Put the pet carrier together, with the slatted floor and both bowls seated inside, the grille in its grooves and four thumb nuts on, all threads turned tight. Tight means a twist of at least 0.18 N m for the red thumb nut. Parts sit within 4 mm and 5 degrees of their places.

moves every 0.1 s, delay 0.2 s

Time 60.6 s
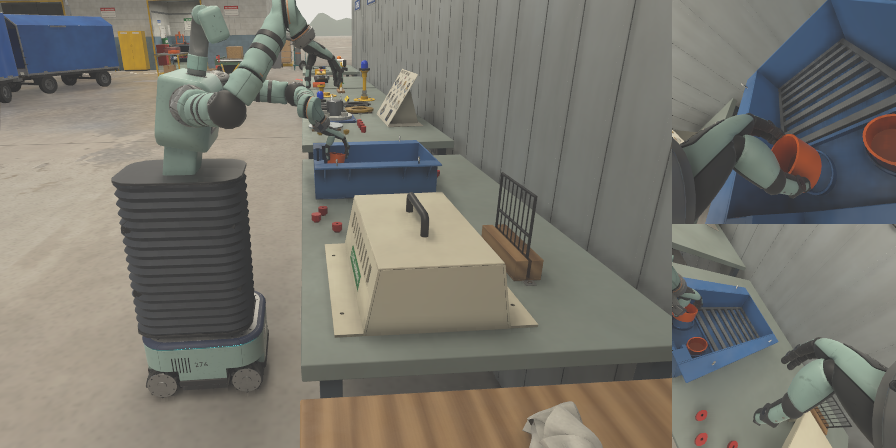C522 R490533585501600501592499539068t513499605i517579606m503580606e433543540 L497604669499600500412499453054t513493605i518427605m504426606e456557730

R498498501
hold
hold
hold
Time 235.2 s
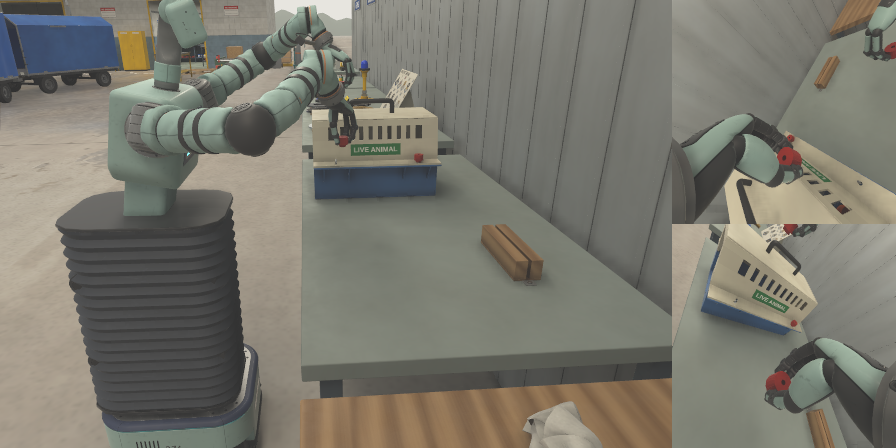C522 R504562545500600500561500579020t513521604i518554605m503554605e461540462 L501537618500600501404500527021t513478605i518445606m504444605e435518678

R504486487499495500500
R501493495
Rt500510498i499495499m501495499
R498499500500500500500t500508498i499496499m501496499
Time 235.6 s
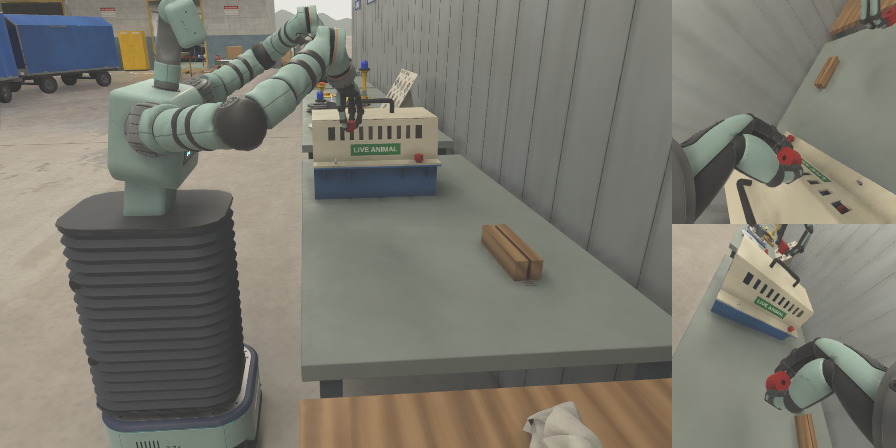C522 R507552535501600500551499586020t513521604i518554605m503554605e458538460 L501537618500600501404500527021t513478605i517445606m502445605e435518678

hold
hold
hold
R499499501
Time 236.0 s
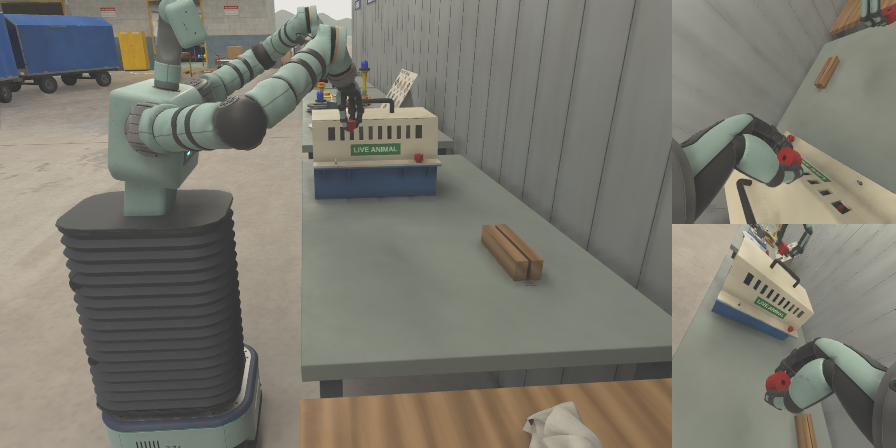C522 R507551535501600500551499586021t513521604i518555605m504555606e458537459 L501537618500600501404500527021t513478605i517445606m502445605e435518678

R499499502
hold
hold
hold
B500503500
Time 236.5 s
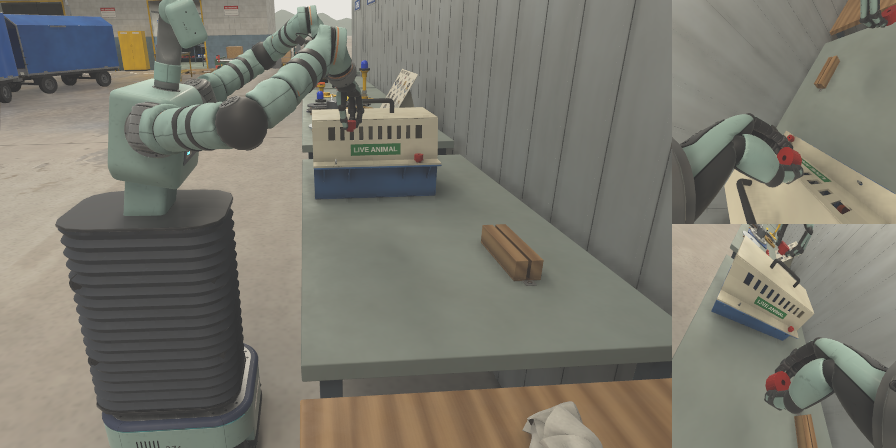C522 R508552535501600500551500586021t513521604i517555605m504555606e458537460 L501537618500600501404500527021t513478605i517445606m502445605e435518678

B499510500
B499521499
B499532499
B498541499
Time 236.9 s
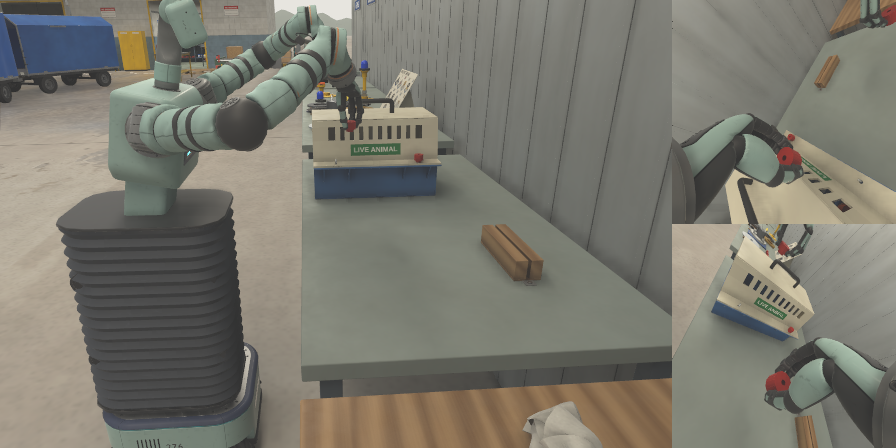C522 R507552537500600501551499586021t513521604i517555605m504555606e458537462 L501537619500600502404500527021t513478605i517445606m502445605e434518680

L499500505499500500500 B497549499
Lt500485496i500510497 B497556499
B497561499
L499498501 B497564498
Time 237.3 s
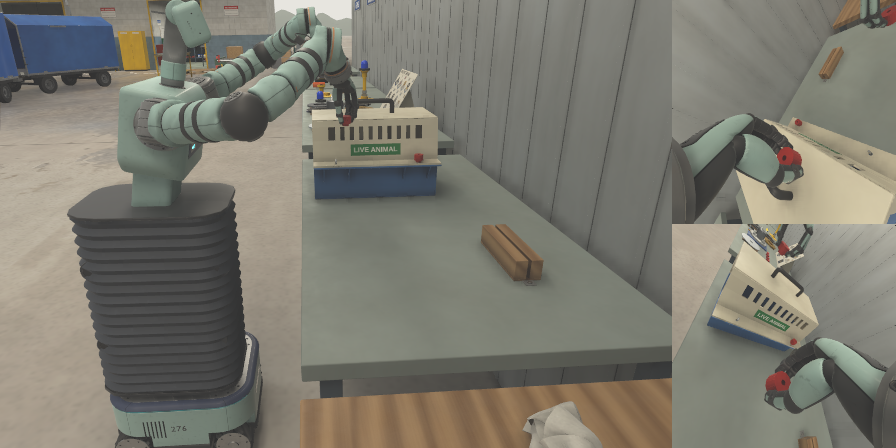C522 R504552557501600500551500586021t513521604i517555605m504555606e456537479 L498537639500600501404500527021t513478605i517445606m502445605e432518698

B497565498
R499499501 B497564499
B497561499
B497556499
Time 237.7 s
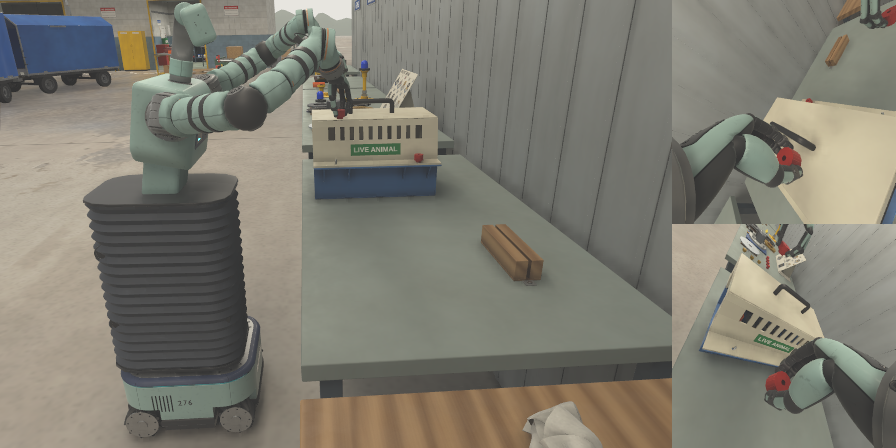C522 R501552585501600500552500586021t513521604i517555605m504555606e451537506 L495537667500600501404500528020t512478605i518445606m502444605e430518725

B498550499
B498542499
B498532499
B499521499
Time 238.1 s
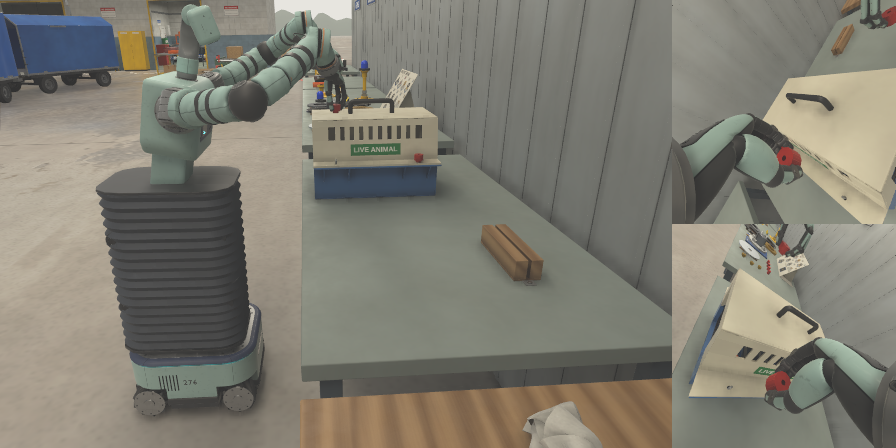C522 R497552609501600500552500586021t513521604i517555605m504555606e448538531 L492537691500600500404500528020t512478605i518445606m502444605e427518750

B500511500
hold
hold
hold
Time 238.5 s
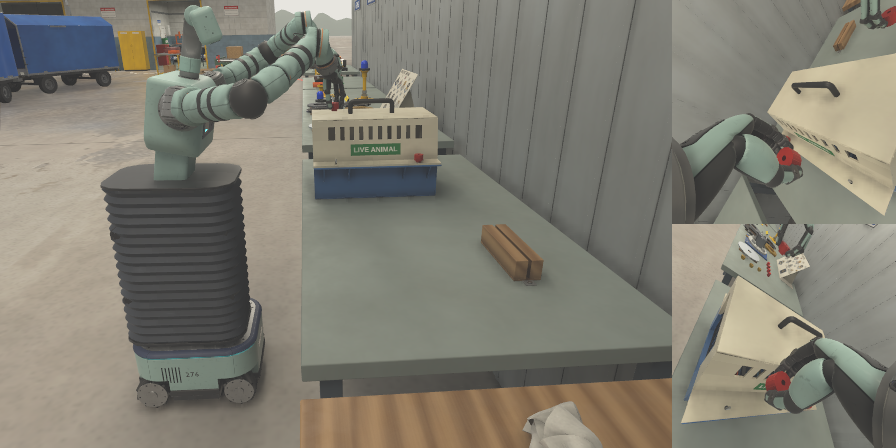C522 R497552617501600500552500585021t513521604i517555605m504555606e446538541 L491537699500600501404500528020t512478605i518445606m502444605e426518760

hold
hold
hold
hold
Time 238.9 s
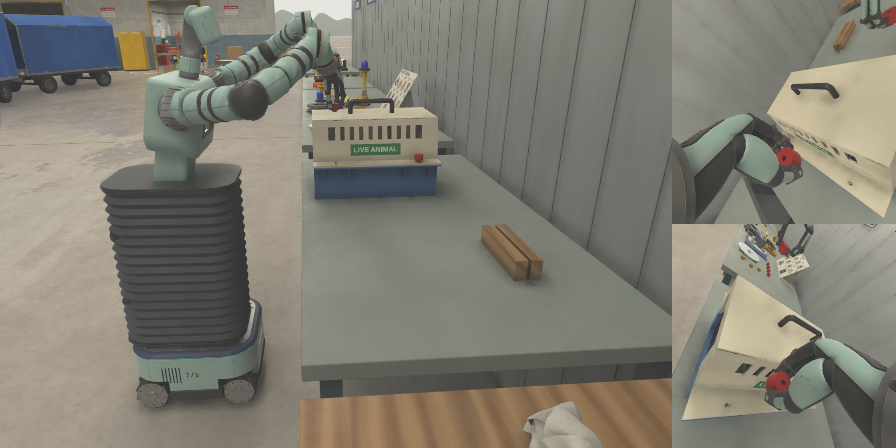C522 R497552616501600500552499586021t513521604i517555605m504555606e447538541 L491537698500600501404500528020t512478605i518445606m502444605e426518760

hold
R499511499 L499512499
R499525500499500499500 L498528499
R499537500498500498500 L498541500
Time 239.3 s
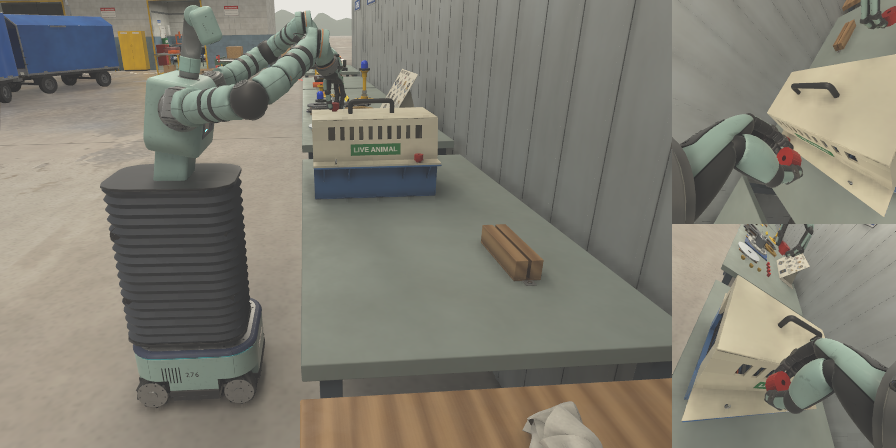C522 R497552616501600500552499585021t513521604i517555605m504555606e446538541 L491537698500600501404500528020t512478605i518445606m502444605e426518760

R499543499498500498500 L499548500499500500500
R499541499498500498500t501509498m500495498 L499551499
R499535500 L498550498
R498528500 L497546498
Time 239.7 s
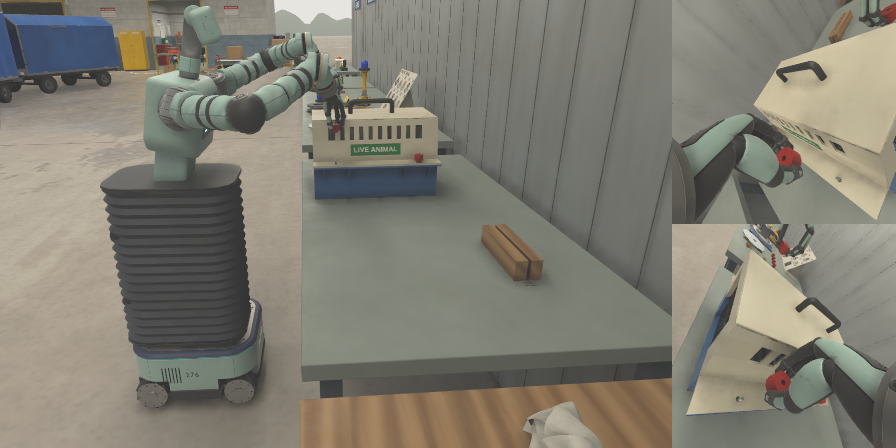C522 R497568615503600498552500585021t513521604i517555605m504555606e445545538 L491554698500600500404500528020t512478605i518445606m502444605e426525763

R498521500 L498540499499499500500
R499511500 L499532500
R499503500 L499524500500500500500t502485496m501505498
L498512500
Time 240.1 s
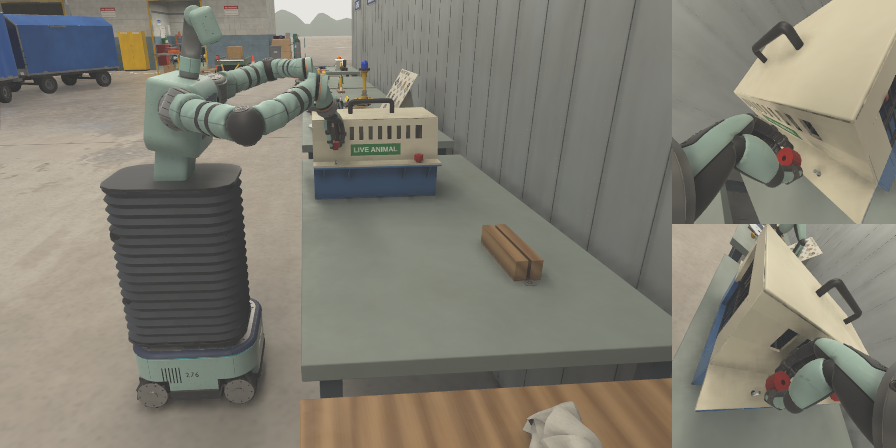C522 R497582615504600497552501585021t513521604i517555605m503554605e444552537 L491577697500600499404500527020t512478605i518445606m502444605e426535766

L498503500
hold
hold
R499504499 L500504500
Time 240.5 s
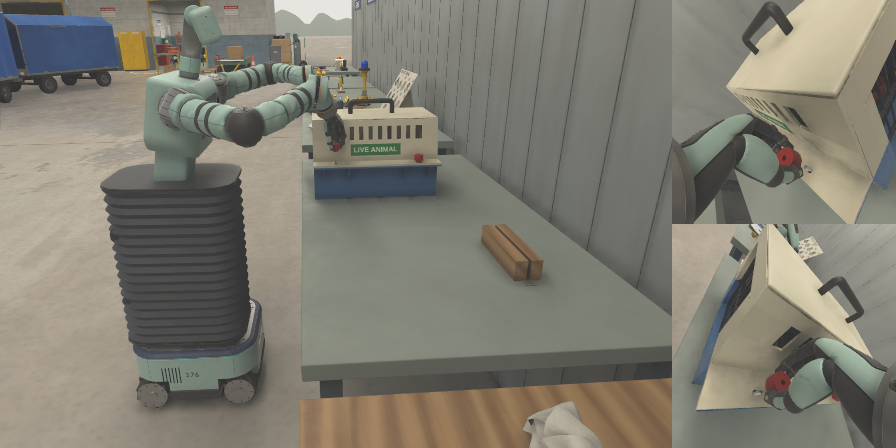C522 R497582615504600497552501586021t513521604i517555605m503554605e444553537 L491582697500600500404500528020t513478605i518445606m503444605e426538766

R500510498 L500509501499500500500
R500510498501500501500 L499510501
R500509499 L499508500
R499506499 L499506500
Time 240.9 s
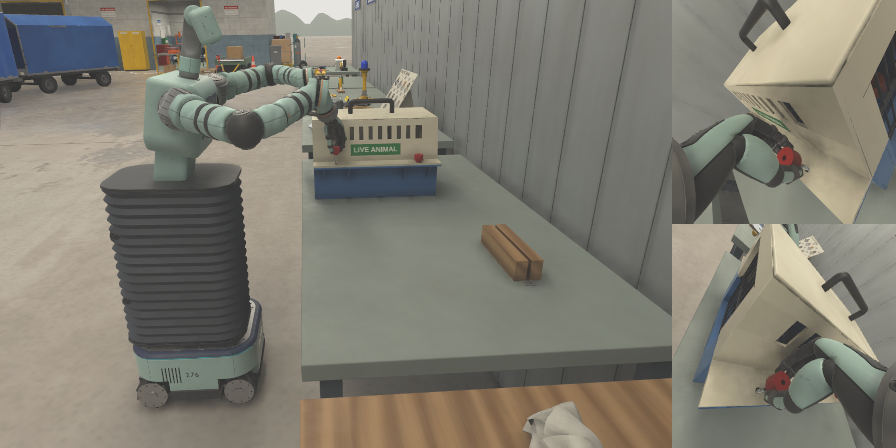C522 R497585615503600497552501586021t513521604i517555605m503554605e443554537 L491585698500600499404500528020t513478605i518445606m503444605e426540766

R499504499 L499505500
R499503500 L499504500
R499503500 L499503500
R499502500
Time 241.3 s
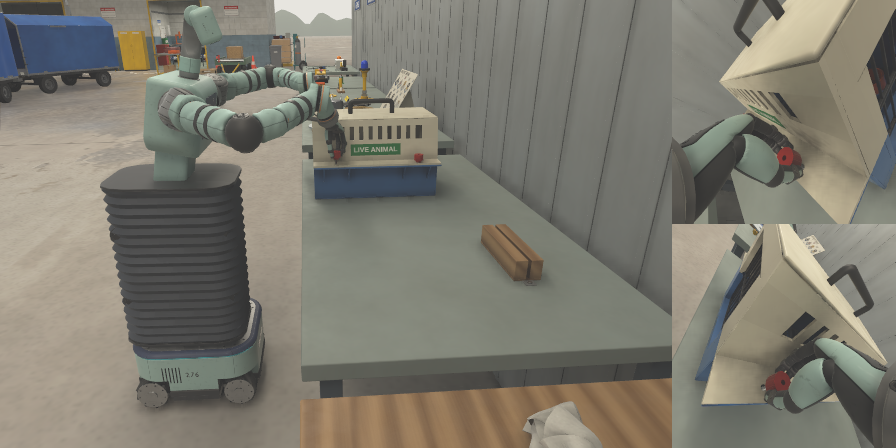C522 R497589614503600498552500586021t513521604i517555605m503554605e443556536 L491589698500600499404500528020t513478605i518445606m503444605e427542766

hold
hold
hold
R499502500 L499503500
R499506500500501500500 L499507500500501500500
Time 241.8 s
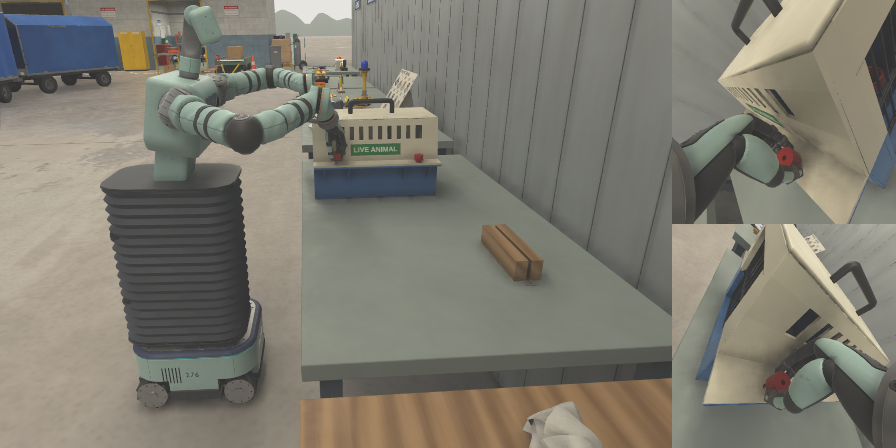C522 R497590615503600498552500586021t513521604i517555605m503554605e443557536 L491590698500600499404500528020t513478605i518445606m503444605e427542766

R499504500500504500500 L499505500500504500500
R499500500500508500500 L499500500500508500500
R499499500500512500500 L498498500500511500500
R500499500500514500500 L498499500500514500500
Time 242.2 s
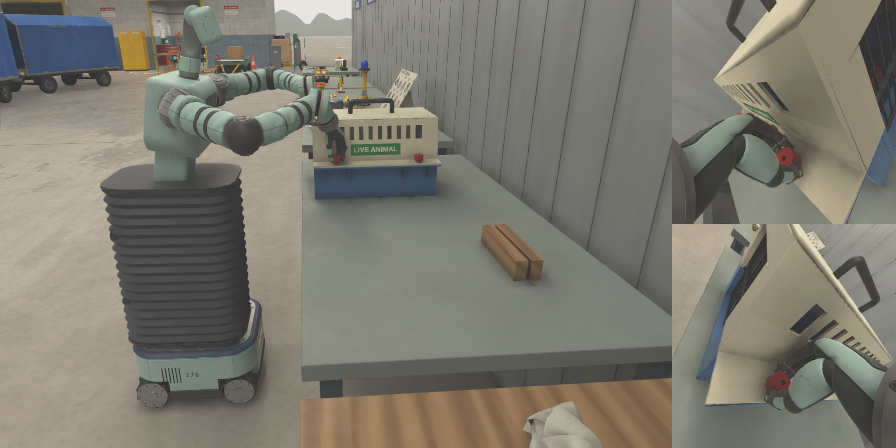C522 R497592615503600498554501584021t513521604i517555605m503554605e443558536 L491592698500600499405500530020t513478605i518445605m503445605e427544767

R499498500500515500500 L498499500500516500500
R499498500500516500500 L499499500500516500500
R500499500500516500500 L499499501500516500500
R500499500500516500500 L498499501500516500500t501490497i499507498m501503499
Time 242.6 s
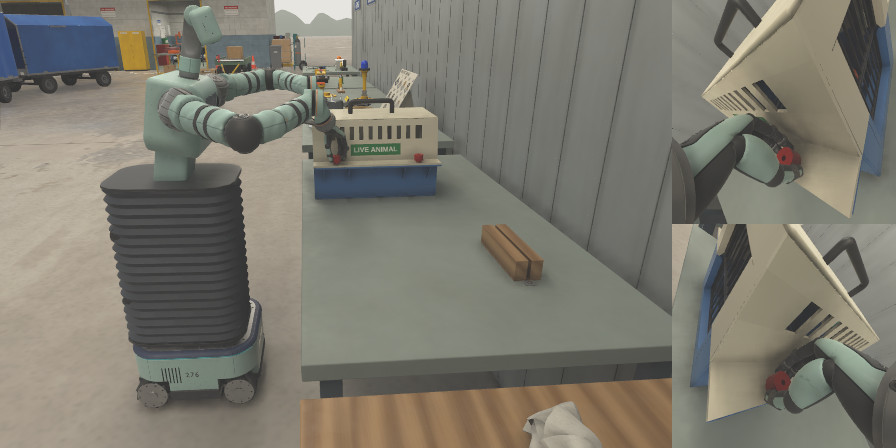C522 R497592615502600497570501571021t513521604i517555605m503554605e443556536 L491592698499600499413500549020t513478605i518445605m503444605e425544768

R499498500500515499500 L499499500500515500500t501489497i499508498
R499498500500514499500 L499499500500514500500t501487497i499510497m501505499
R499499500500512500500 L498499500500512500500t500486496
R500499500500508500500 L498499500500509500500
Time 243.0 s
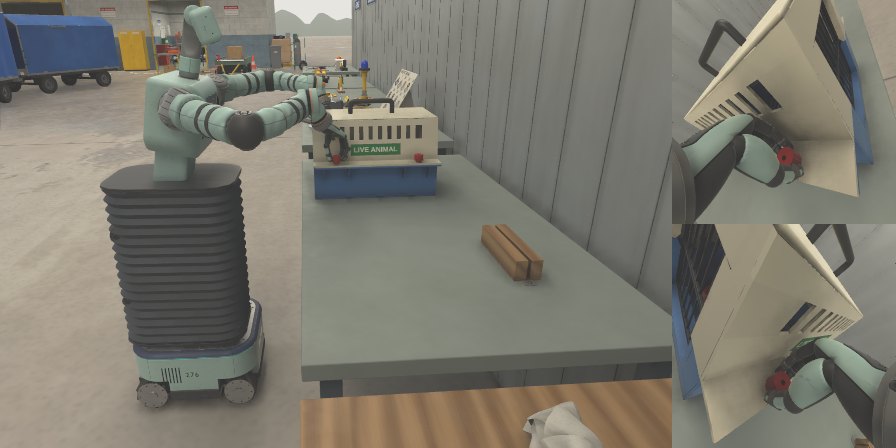C522 R497592615501600497585500552021t513520604i517555605m503554605e444555537 L491592698499600499427500569021t514478605i518445606m503444605e425546768

R499498500500504500500 Lt500486496
hold
Rt500510498
hold
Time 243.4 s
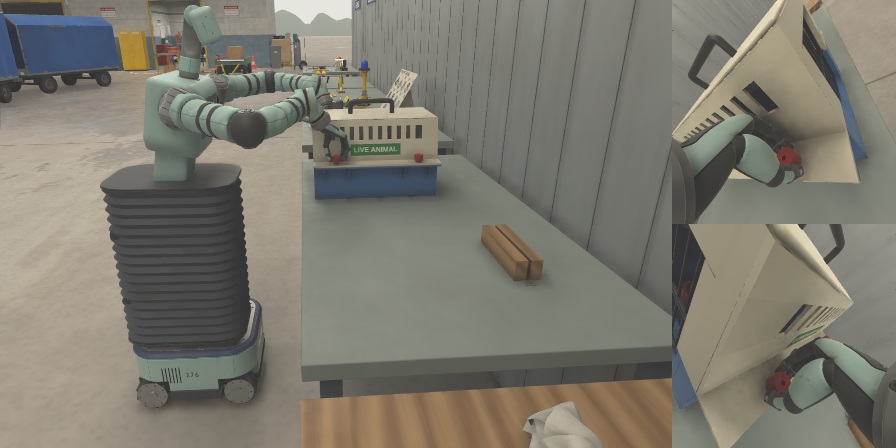C522 R498592615501600497591500541021t513520604i517554605m503554605e445554538 L491592698499600499437500578020t514477605i518445605m503444605e425547768

Rt500507499i500498500m500497499 Lt500490498i500508498m500504499
R499499500t500502500i500499500m500499500 Lt500496499i500503499m500501499
R499499500500499500500t500499500i500501500m500501500 L499499500500499500500t500501500i500499500m500499500
R499499500500497500500t500499500m500501500 L499499500500498499500t500501500i500499500m500499500
R499499499500494499500t500498500i500502500m500502500 L499499500499494498500t500502500i500498500m500498500
R498499499502482497500t500498500i500503500m500503500 L498499502497477495500t500502500i500498500m500497500
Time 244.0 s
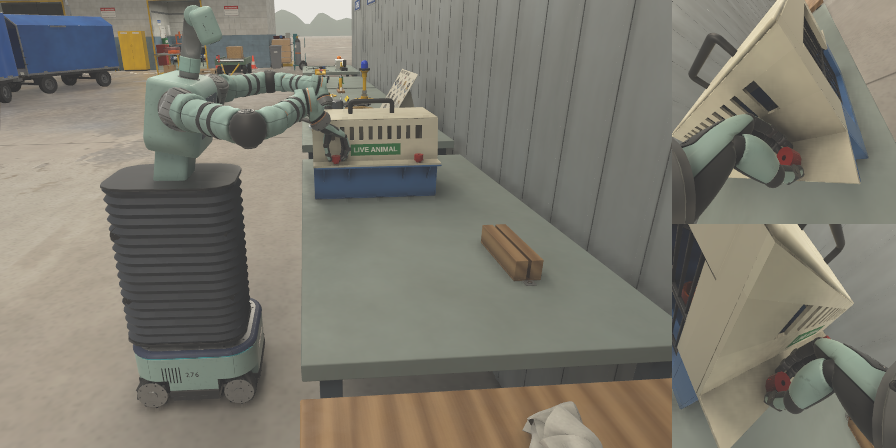C522 R498592615501600497591500542024t512519605i518555605m503555605e445554538 L491592698499600499436500577023t514479605i518443606m503443605e425547768

R498499498504468496500t500498500 L497499502494460491500t500504500i500496500m500496500
R498498497505462496500 L497498500494453488500t500503500i499496500
R498498497506461496500t501500500i500502500m500503500 L498498499496451487500
R500499497507460497500t500501500 L500497499497463489500
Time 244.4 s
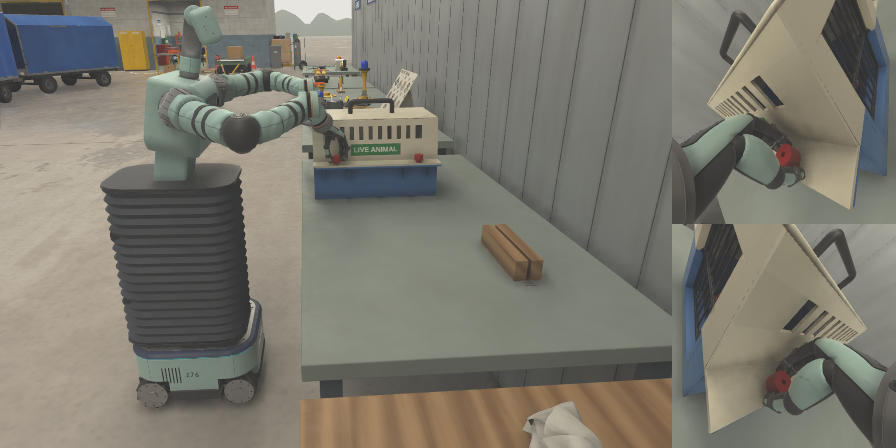C522 R497592614505600502571495570028t512517604i518558605m503558605e441556535 L490592699510599496411511543030t514482605i518439606m503439605e421546770

R501500497507459498500t500501500i500502500e507522511 L501497499498483494500
R500499498508458498500 Lt499500500i500501500
R499498499509457500500
R499498500506468500500
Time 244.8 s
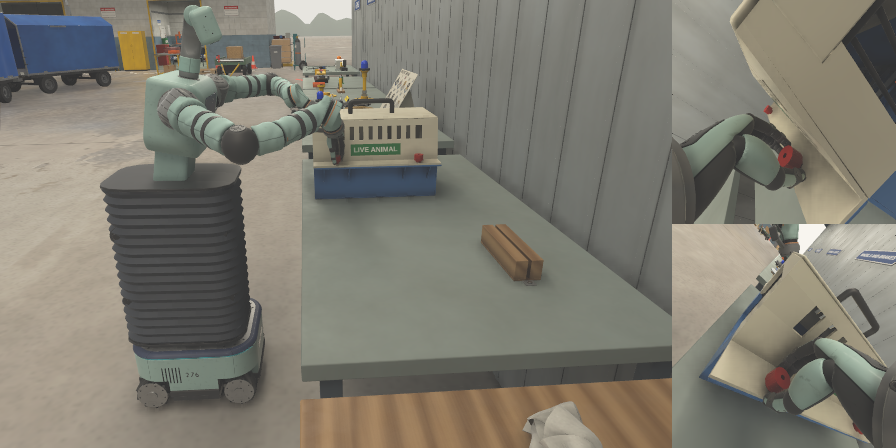C522 R498592613503599516518484597030t513517604i518561605m503561605e440563535 L491592698523597500403523502032t514483605i517438606m503439605e426550767

R499498501503486499500
hold
R498498499499500500500
hold
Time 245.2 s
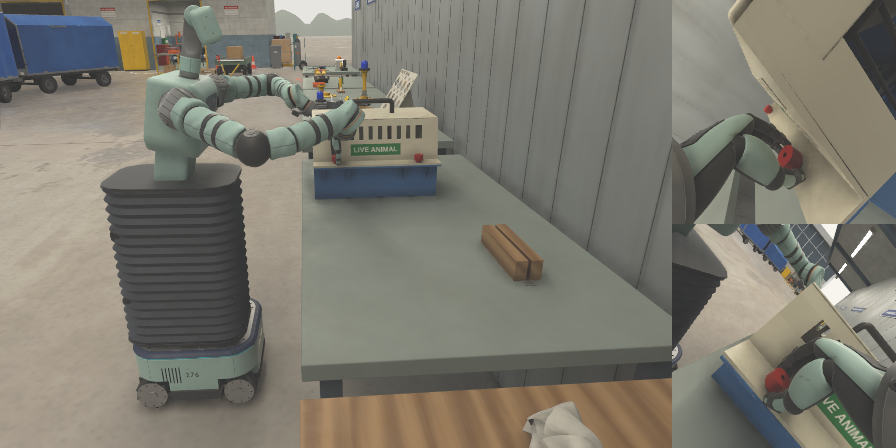C522 R498592614496597524481476595030t513517604i518561605m503561605e446567543 L491592698523597500403523502032t513483605i517439606m503439605e426550767

Rt500501500m500499500 Lt500499500i501502500m500501500
R498499501t500505500i500496500m500495500 Lt500494500i501506500m500505500
Rt500505500 Li500507500
R498499501t500505500i500496500m500494500 Lt500495500i500507500m500505500
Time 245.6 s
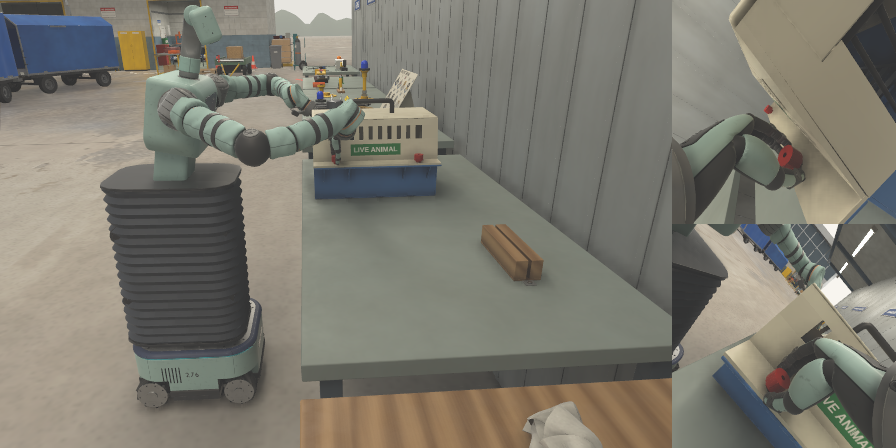C522 R498592613496597523481477595030t513518604i518561605m503560605e446567543 L491592698523597500403523502030t513483605i518440606m503439605e426550767

R498499501500501500500t500501500i500499500m500499500 L499498500500501499500t500500499i500501500m500505500
Rt501507498i500497499m501498499 Li500501499m500505500
R498499500500502500500t501513496i500494498m501497498 L499499500500502500500t500495499i500506498m500501499
R498499500500516500500t502516496i500492498m500495498 L499499501500516501500t500489498i499510498m501501499
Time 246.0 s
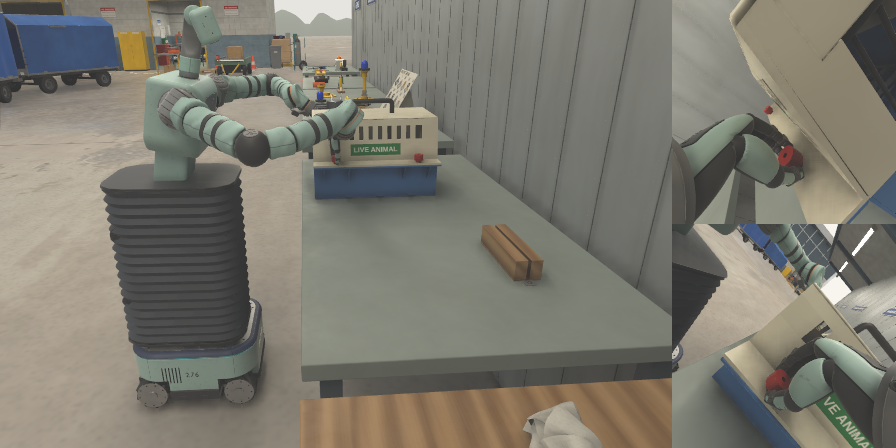C522 R497592614496597523482477596024t512520605i518558605m503556606e446567543 L491592698524597500403524503024t513480605i518443606m503444606e426550767

R497499501500536500500t502514496m500495498 L498500502500536501500t501486497i499511497m501502498
R496498501500543500500i499492498m500494498 L497499502500543500500t501486497i499510498e477484515
R497498501500539500500 L498498502500539499500t501486497i499512497m500505499
R498498501500535499500 L500499502499534499500i499514496m500507498
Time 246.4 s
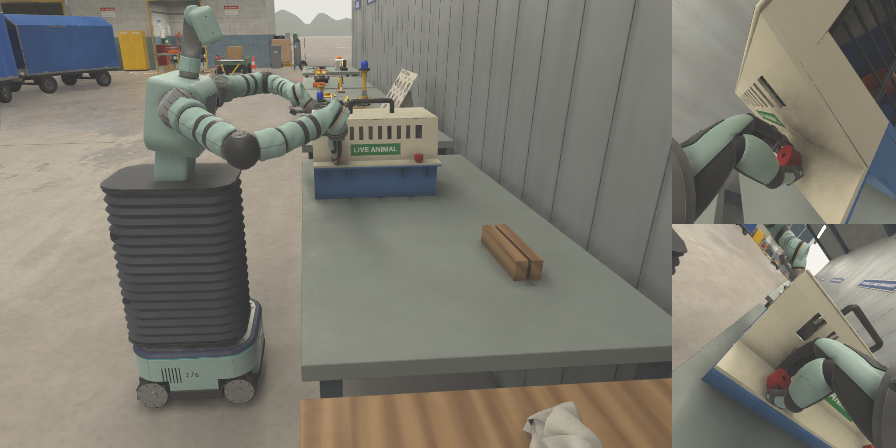C522 R497592614504597522517478596022t512523604i518558605m503557605e440567536 L491592698521598492410522537021t513478604i518444606m504444605e420548771

R497499502500534499500 L501499503500533499500t501486496i499515495
R497499502501535500500 L502499503500535499500e509522496
R498499503501537500500 L502499502499538500500
R499499503500543500500 L501499502499543500500
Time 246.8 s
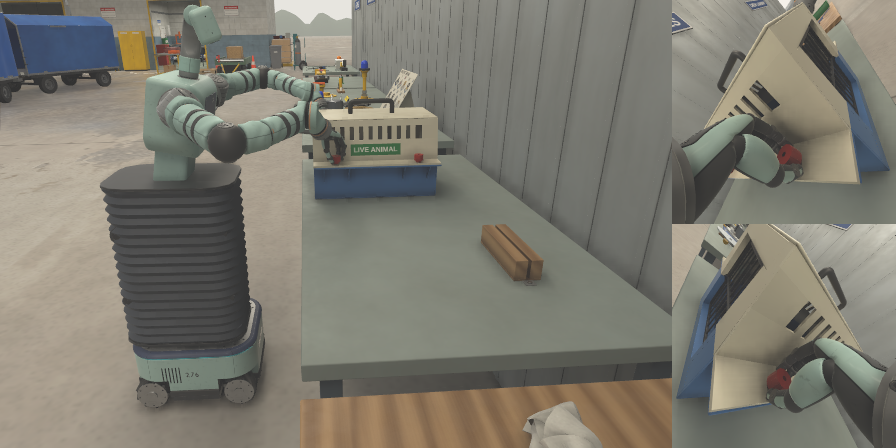C522 R497592614515598516564478573021t512523604i517558605m503557605e434561529 L491592699514597483441522578021t514477604i518443606m503445605e417543773

R499498503500547499500 L501499501499547500500
R500497502500533498500 L500498501499534500500
R500497502499513499500 L499498501500514499500t498486496
R499498501499503500500
